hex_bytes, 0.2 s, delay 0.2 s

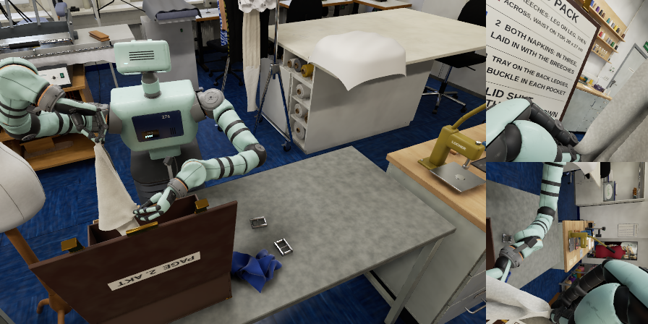R -356 403 626, 37 79 -49, 80 0 61, 0, tips 16 38 103, 19 47 106, 5 37 102. L -310 642 616, -94 24 -24, -24 0 97, 0, tips 11 -39 104, 18 -41 105, 2 -42 105. Base. Camera 935, -1 61 80, 100 2 0

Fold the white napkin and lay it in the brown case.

8057FE7F8800800800FFF800800800800800800800800800804806805800800800FFF800800800800800800800800800800800800
